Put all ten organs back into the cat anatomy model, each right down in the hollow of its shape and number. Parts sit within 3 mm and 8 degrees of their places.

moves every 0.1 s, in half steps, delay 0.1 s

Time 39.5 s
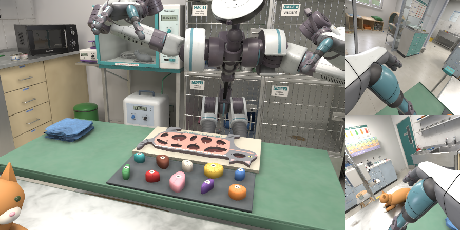C520 R454516489508561421405481476119t521486652i530630654m506630655e406509628 L622545473452567443427505568119t521513652i530370654m506370654e721572544

hold
Ri499500500m500498500
Ri497500500m500476498
Ri494500500m501446482
Ri493500499m502434454
Rm502453449
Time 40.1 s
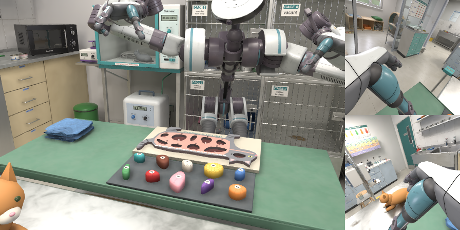C520 R454516489508561421405481476109t521486652i527630653m506602650e406509628 L622545473452567443427505568119t521513652i530370654m506370654e721572544

Rm502480464
hold
Rm500498492
Ri499499500m500500494
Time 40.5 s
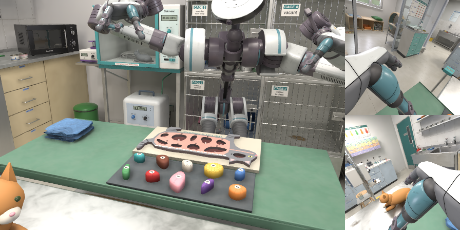C520 R454516489508561421405481476083t521486652i522625654m508555598e406509628 L622545473452567443427505568119t521513652i530370654m506370654e721572544

Rt500503501i499496500m500500496
R500498500t500507501i500493500
Rt500510501i500493499
R500498500t500511501i500493499
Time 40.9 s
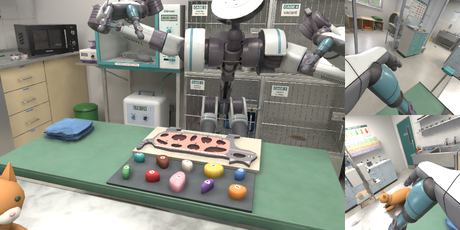C520 R454516489508561421405481476074t522492653i521617656m508554593e406508628 L622545473452567443427505568119t521513652i530370654m506370654e721572544

Rt500510500i500493499
Rt500510500i500492500
Rt500511500i500490500
Rt500511500i500495500
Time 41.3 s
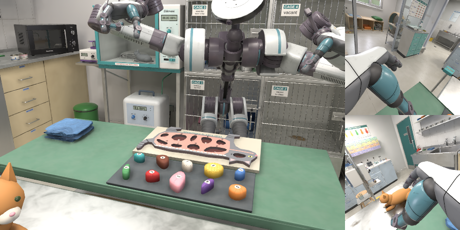C520 R454516489508561421405481476055t522505653i521607655m508554593e406508628 L622545473452567443427505568119t521513652i530370654m506370654e721572544

R497500500t500510500i500495500
R493502500500502500500t499500500
R486506501500504497500t500508499i501487499m500500497
R476510500502504496500t500501500i500498500m500500499e495516504
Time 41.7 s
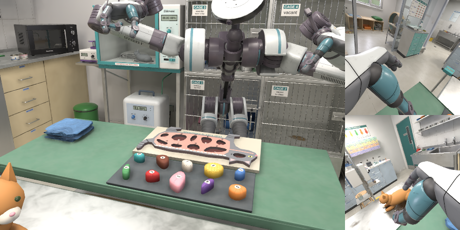C520 R453516489508561421405481476043t521514654i521601655m508554593e406509628 L622545473452567443427505568119t521513652i530370654m506370654e721572544

R467514499501506494500t500502500i500498500e493522508
R460516499501508494500i499505500m500500501e492528506
R454522499502510493500t500501500m500500501e490534503
R449528498503510490500t500501500e489538505
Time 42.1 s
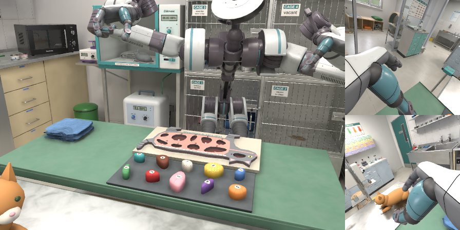C520 R446519489506561421403485481040t521516653i521598654m508554592e404514629 L622545473451567443427505568119t521513652i530370654m506370654e721573544

R444534498503510490500e490546503
R442540498503512490500e490548500
R442548495505512489500e490550497
R444556491506512488500
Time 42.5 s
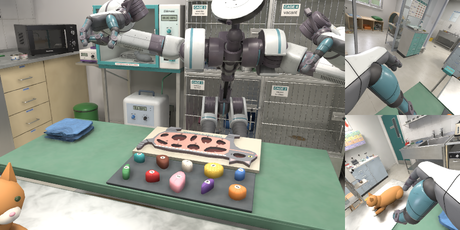C520 R435526489505562422401492487040t521517653i521599654m508554593e402524629 L622545473451567443427505568119t521513652i530370654m506370654e722572544

R447562489508512487500
R451568487508512487500
R457574482509510489500e494558478
R465578479511508487500
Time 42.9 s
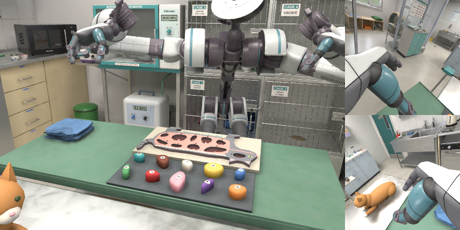C520 R423541486505566425400503495040t521517653i521600654m508554593e400536627 L622545473451567443427505568119t521513652i530370654m506370654e721572544

R476584473512508486500e497574458 Le500500500
R485586469513506488500e500580446
R498586460513504491500e502576439
R507588455514502492500e505566439
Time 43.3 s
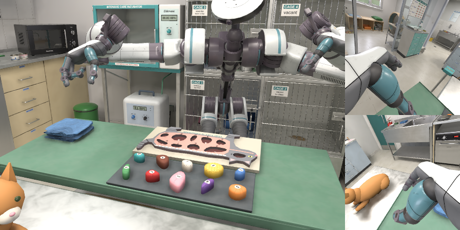C520 R419556481508571430401512500040t521517653i521600654m508554593e399550620 L622545473452567443427505568119t521513652i530370654m506370654e721572544

R517582453514500492500e509558434
R528580450515498494500e511552433
R537574448515498497500e514546428
R544568445513496498500e517538425
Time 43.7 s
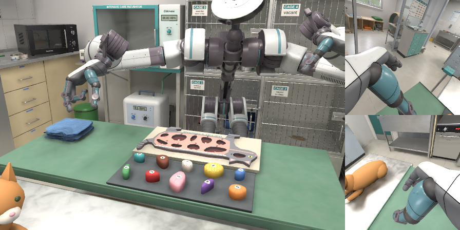C520 R423576470513578439402518502040t521517653i521600654m508554593e401562606 L622545473452567443427505568119t521513652i530370654m506370654e721572544

R550562446514494499500e519528424
R556556447516494501500e523522419
R557548449514494502500e525518420
R559542449514492505500e526512424
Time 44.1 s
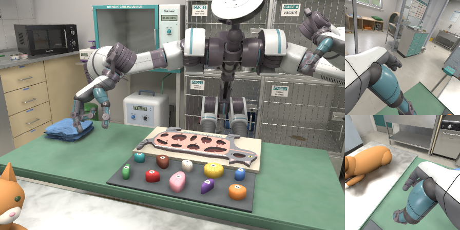C520 R434589459516584449402518500040t521517653i521600654m508554593e405569590 L622545473452567443427505568119t521513652i530370654m506370654e721572544

R557534453512492506500e525504430
R557528456510492507500e527498431
R554522458509492509500e526494437
R551518461510494510500e527490438
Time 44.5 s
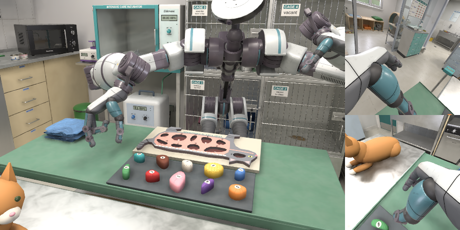C520 R446597450514589457401513495040t521517653i521600654m508554593e411570574 L622545473452567443427505568119t521513652i530370654m506370654e721572544

R547514466508494511500e526488444
R543510471507494510500e523488451
R537506476506494508500e521488457
R531502478506496508500e518490464
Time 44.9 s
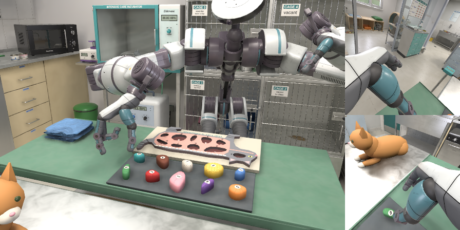C520 R455599444510592462401507492040t521517653i521600654m508554593e416568562 L622545473452567443427505568119t521513652i530370654m506370654e721572544

R527500480503496508500e518486467
R523502484503496508500e514488475
R516500488e512488479
R511500492502498503500
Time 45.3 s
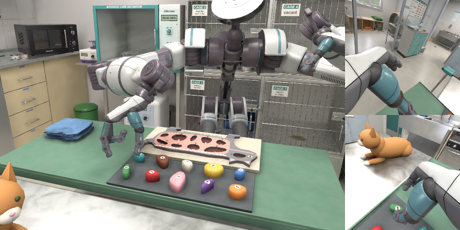C520 R461600440505594466401501488040t521517653i521600654m508554593e420565555 L622545473452567443427505568119t521513652i530370654m506370654e721572544

hold
R503502500
hold
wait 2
R500510500t500503500i500497500
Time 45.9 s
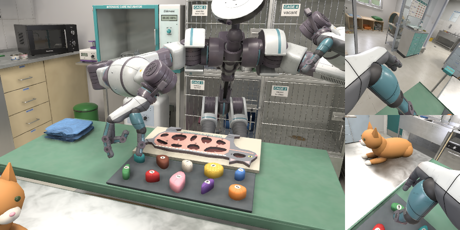C520 R462600439504594467401500488040t521517653i521600654m508554593e421565553 L622545473452567443427505568119t521513652i530370654m506370654e721572544

R501520502t500505500i500495500
R501524502501502502500t500505500i500495500
R500524500t500504500i500495500
R502530499t500504500i500496500
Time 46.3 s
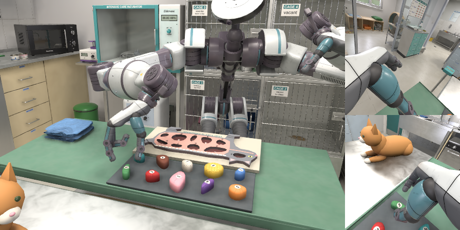C520 R462604439504594467401500488033t521521653i521595654m508554593e421566553 L622545473452567443427505568119t521513652i530370654m506370654e721572544

R500536500t500504500i500496500
R500536500t500504500i500496500e500508503
R500530500t500504500i500496500
R500520500t500504500i500496500
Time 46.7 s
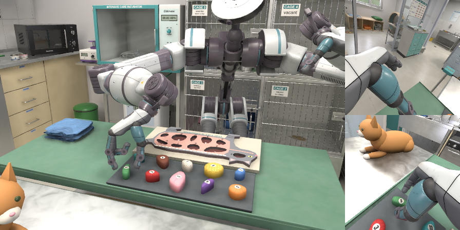C520 R462611439503594467401500489026t521526653i522590654m508554593e422569554 L622545473452567443427505568119t521513652i530370654m506370654e721572544

R500512500t500505500i500496500
R499504498t500505500i500496500
Rt500505500i500496500
Rt500505500i500496500
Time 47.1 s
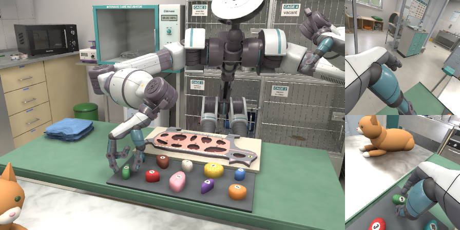C520 R462613439503594467401500489019t521530653i522586655m508554593e422569554 L622545473452567443427505568119t521513652i530370654m506370654e721572544

Rt500505500i500496500
Rt500505500i501496500
Rt500505500i501496500
Rt500505500i501496500
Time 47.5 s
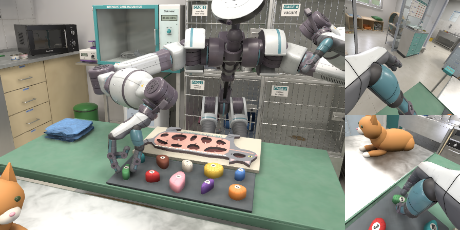C520 R462613439503594467401500489010t521537654i523581655m508554593e422569554 L622545473452567443427505568119t521513652i530370654m506370654e721572544

Rt500505499i500496500
Rt500500499i500496500
Rt500503499i500498499
R500498500t501507498i501495498m500500497
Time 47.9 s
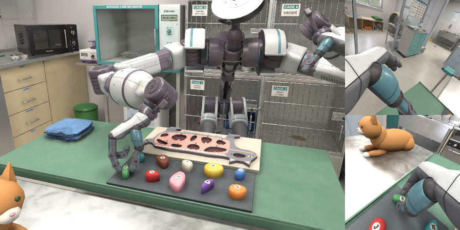C520 R462613439503594467401500489007t521539653i524578655m508554593e422569554 L622545473452567443427505568119t521513652i530370654m506370654e721572544

R500486500t501511498i501493498m500499496
R502470503500498500500i501492498
R509452519500494500500t501508498m500500496
R517444540500486500500t501508498i501491498m500500496
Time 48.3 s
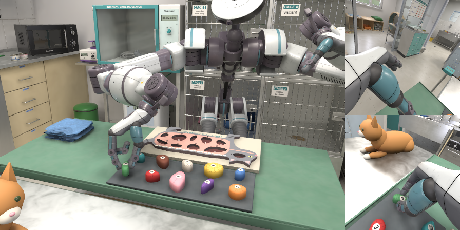C520 R462609439504594467401500488004t521542653i524578655m508554589e421569554 L622545473452567443427505568119t521513652i530370654m506370654e721572544

R531454569500474500500m500500496e463474552
R541476594500466500500m500500496e454478573
R548492606501460502500e452482584
R549498608501458502500m500500496e458484585
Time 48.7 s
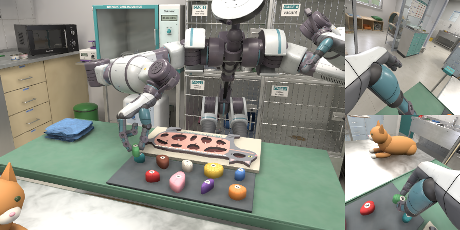C520 R470601455509594468405499469004t521541653i524578655m509554584e415564563 L622545473451567443427505568119t521513652i530370654m506370654e721572544

R551502607503460500500e459486587
R549502605502460499500m500501497e467482584
R546504597502462499500
R541508587502466499500
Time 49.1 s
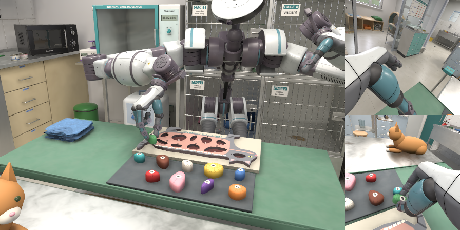C520 R479601475516594471416497446004t521541653i523578655m509554580e407561581 L622545473451567443427505568119t521513652i530370654m506370654e722572544

R532514568502474499500
R524522550502480499500
R514524529502488499500
R506522515502494499500
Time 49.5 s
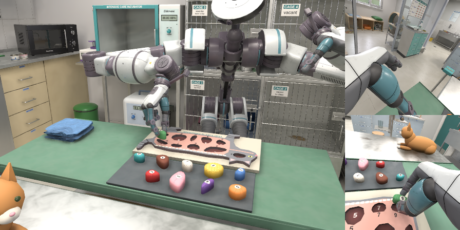C520 R487604491521595475429497429005t521541653i523578655m509555580e403559593 L622545473451567443427505568119t521513652i530370654m506370654e721573544

R502514503
hold
R500500500
hold
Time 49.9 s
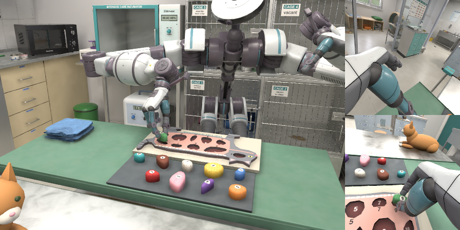C520 R487606492522595476430498428005t521541653i523578655m509555580e402559595 L622545473452567443427505568119t521513652i530370654m506370654e721573544

hold
R501504502498504501500
R503510500497506502500
R503512500497506502500
R500508500
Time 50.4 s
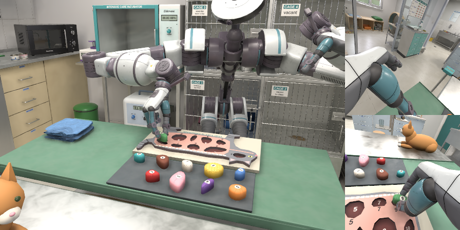C520 R487607492521594475429497430005t521541653i523578655m509555580e403560594 L622545473452567443427505568119t521513652i530370654m506370654e721573544

R500506500
R500508500
R500510500
R500510500
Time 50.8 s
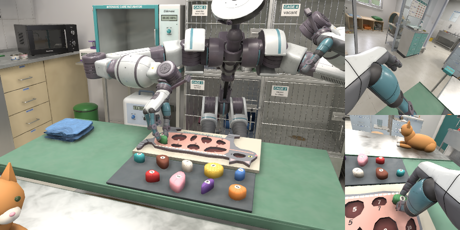C520 R487609492520594473428496431005t521541653i523578655m509555580e403561594 L622545473452567443427505568119t521513652i530370654m506370654e721573544

R500508500
R500508500
hold
hold
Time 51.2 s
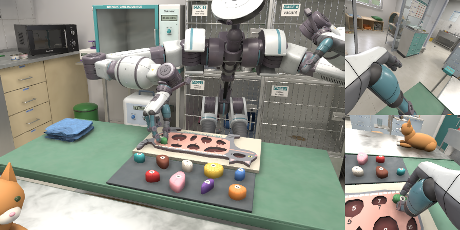C520 R487611492520594474428496431005t521541653i523578655m509555580e403562594 L622545473452567443427505568119t521513652i530370654m506370654e721573544

hold
R500500500t501506498i501493498m500501499
Rt500502499i500498499m500500499
R500498500t500499500i500501500m500499500
Rm500499501
Rt500499500i500501500
